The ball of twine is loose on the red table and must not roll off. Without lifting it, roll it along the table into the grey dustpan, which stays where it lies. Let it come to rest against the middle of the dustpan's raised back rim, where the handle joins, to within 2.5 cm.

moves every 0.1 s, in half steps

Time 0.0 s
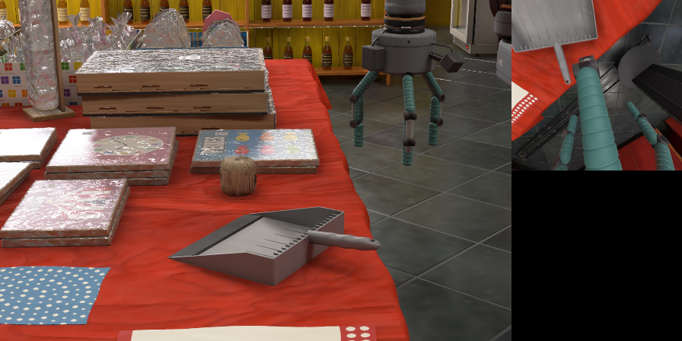C518 R558601585501600500498500600128e587480606

hold
R490500513500502500500
R473502534500506503500
R456504558499510506500
R442506574498512507500
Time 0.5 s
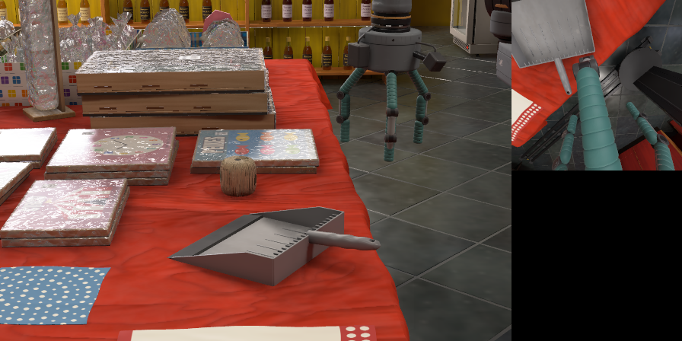C518 R551602594498600500503500600128e584480610

R437508581498512507500
R436508584499514506500
R435508585501514507500
R433510583499512508500
R436512584499514508500
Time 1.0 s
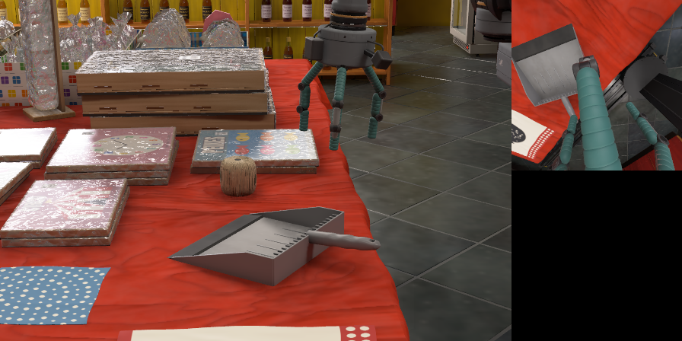C518 R533605617492600499516503599128e573482624

R436512584501514507500
R436512584501514507500
R438514582499514508500
R436516584499514508500
R435516582499512508500
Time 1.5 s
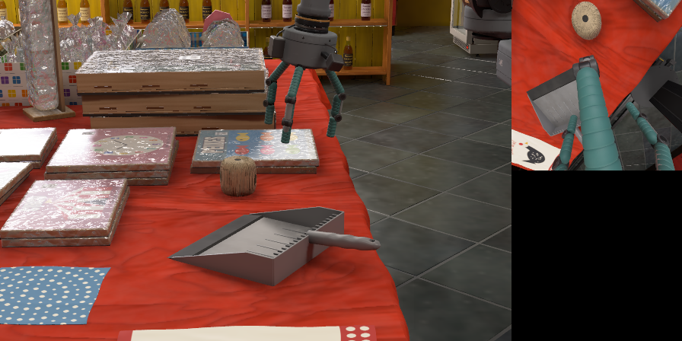C518 R515609640485599499529505596128e561487639

R437518581499512508500
R438518582499514508500
R438520582499514508500
R437520581499514508500
R437522581501512507500
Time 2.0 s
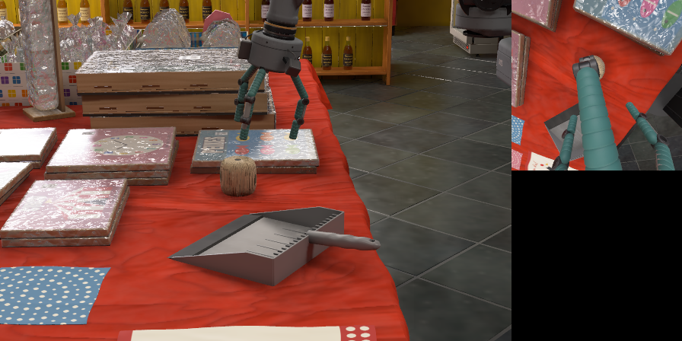C518 R497615663479598500540508591128e550495655

R438522580499512508500
R447520568499512508500
R460514552501510507500
R477508529
R492502509
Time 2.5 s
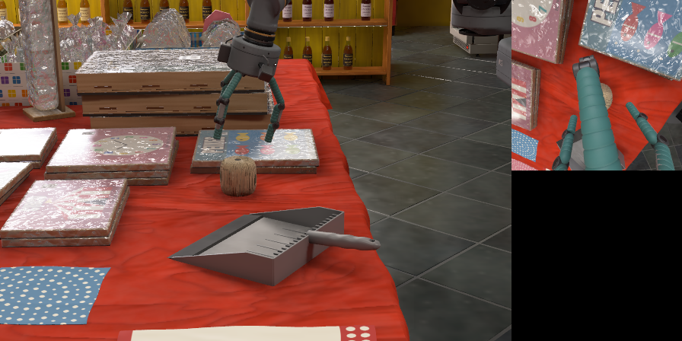C518 R486619677475597502547511588128e544504666

hold
hold
R499506498
R495534494
R491566489501502502500
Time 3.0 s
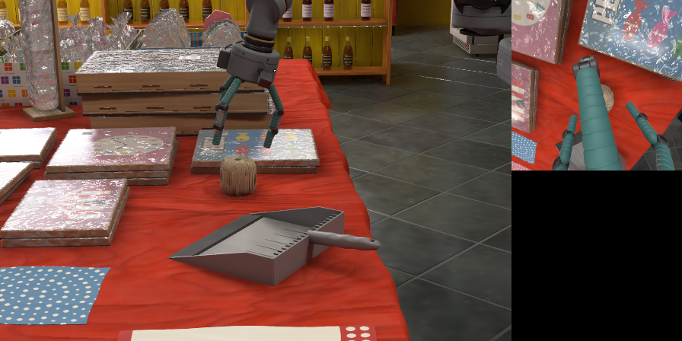C518 R486624676474597502547511588128e543506666

R490578490
R491570495
R489544493
R484518490
R471490482
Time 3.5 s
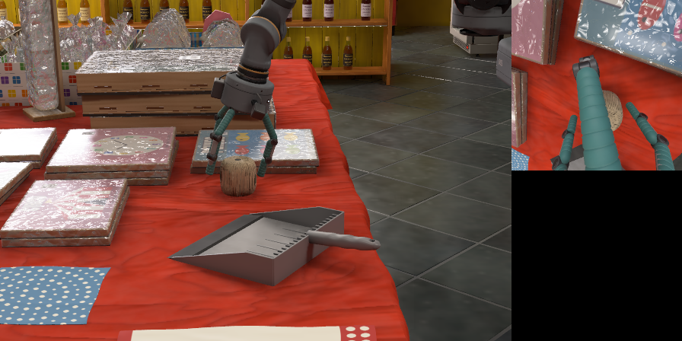C518 R482637673474597503547510587128e537518665

R460470475
R455462472
R451462470
R451466470
R449472471498500501500
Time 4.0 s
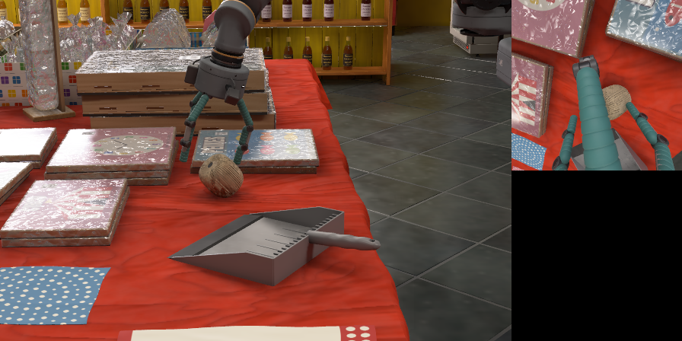C518 R469627665474597503547510588128e536520659

R449476471
R455478475
R465474479
R480472485497500500480
R508486494486498496500
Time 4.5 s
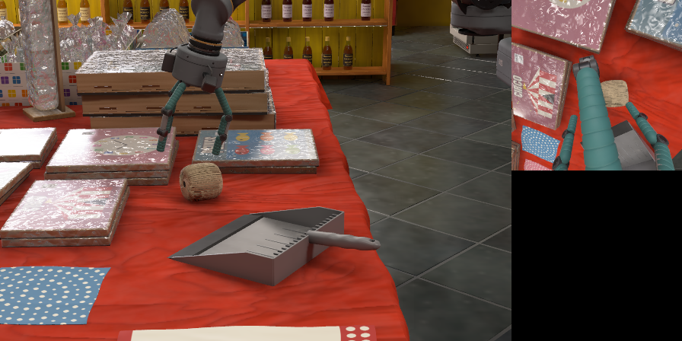C518 R460620659475597500547512587125e533526656

R531504501473496491500
R542516505466496489500
R541522503466496489500
R537524499469496489500
R532522498471496490500
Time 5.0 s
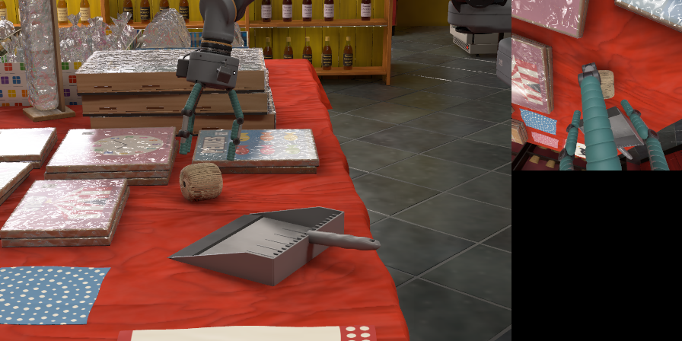C518 R470625660485595472547532583108e533527670

R518512501482498494500
R507504502493500498500
hold
hold
R498526497499504498500
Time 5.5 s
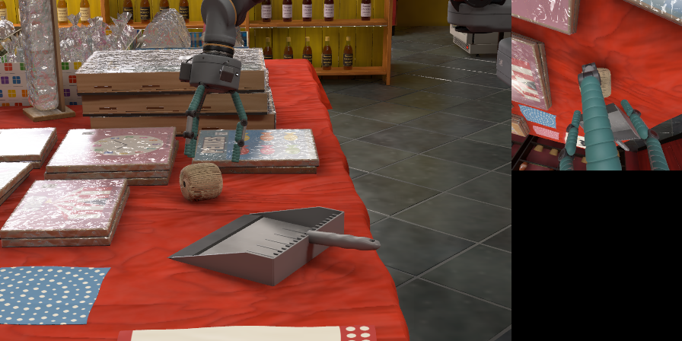C518 R472626660487593466547536581108e533530674

R492550493496508498500
R490558490496508498500
R492552486498506497473
R499536480498504497500
R507518474498506497500
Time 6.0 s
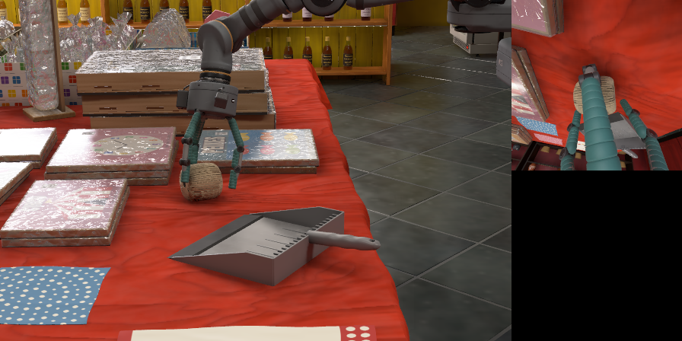C518 R471639656489593464553536577105e532545674

R513504464495512491500
R516496456494518487500
R521496443495512484500
R525496435496502485500
R525498432498498488500
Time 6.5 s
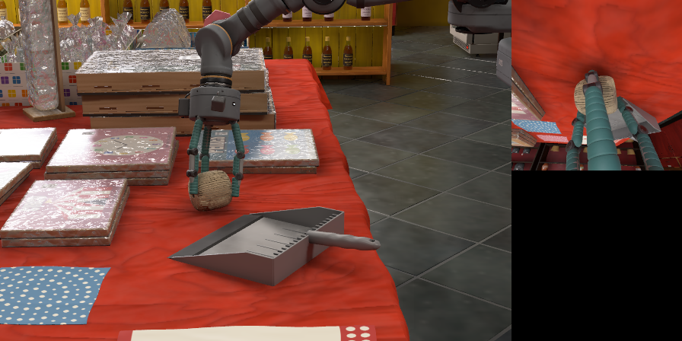C518 R477638641497592461564532570081e531543666

R523498436500498490500
R521498440500498490500
R521498443500498490500
R521498443501498492500
R521498440501498492500
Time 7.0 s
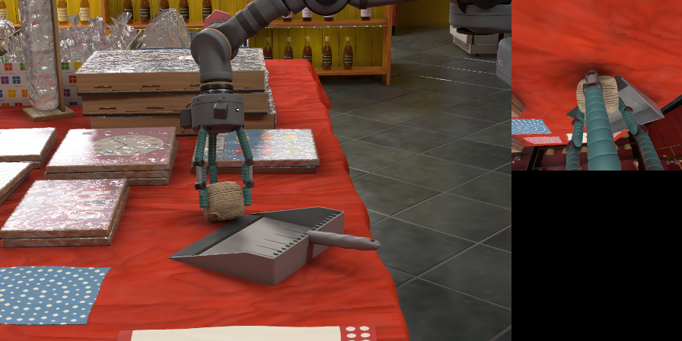C518 R482638626505592462565526571081e531542655

R521496440499498493500
R520494441502498493500
R519496444513498497500
R521500445523498500500
R520504448521494501500
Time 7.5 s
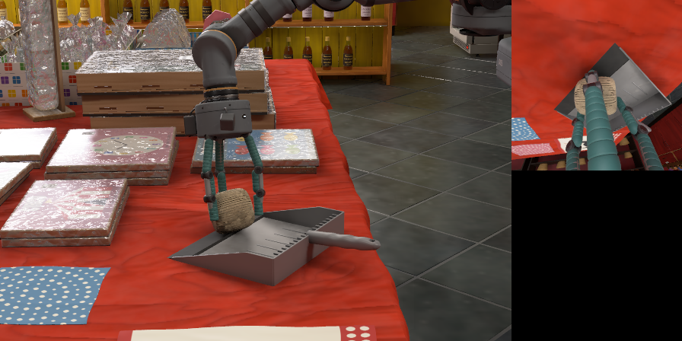C518 R488637609509596473565515575081e532538640

R517506454511490501497
R515506465504478502500
R514504473500468503500
R514502476498462504500
R517500476498462504500
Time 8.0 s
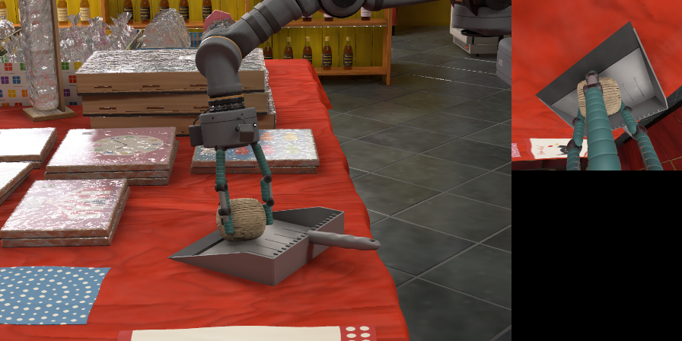C518 R493638600513597478542514590078e534540631

R518500478500464503500
R519502479500464503500
R521502481500462503500
R526500482498464501500
R532498480500474497500
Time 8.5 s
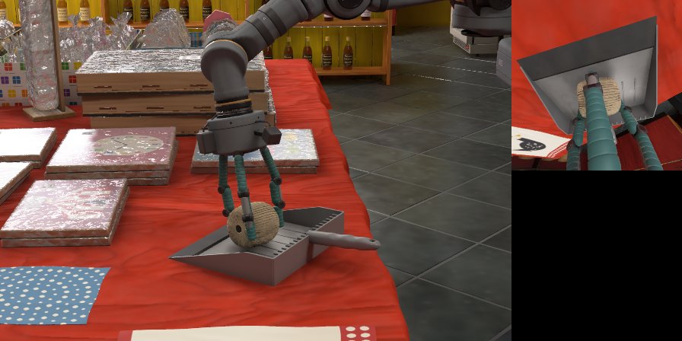C518 R499638595518597483509516598078e535540626

R535498480502484493503
R532498480499492493500
R523498484497498492500
R512496493496502495500
hold
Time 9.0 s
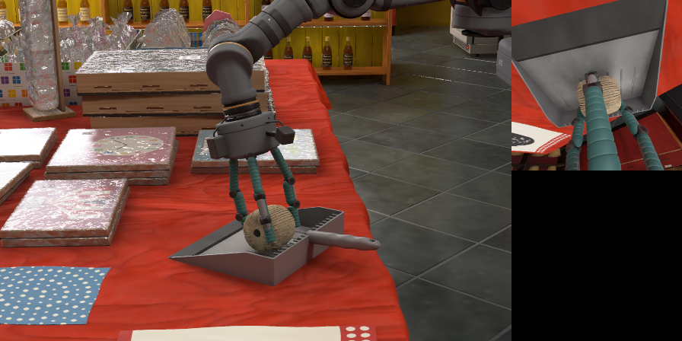C518 R505638591523596483505516599081e536539623

R500500500499500498500
hold
hold
hold
hold
R512492493499500496503
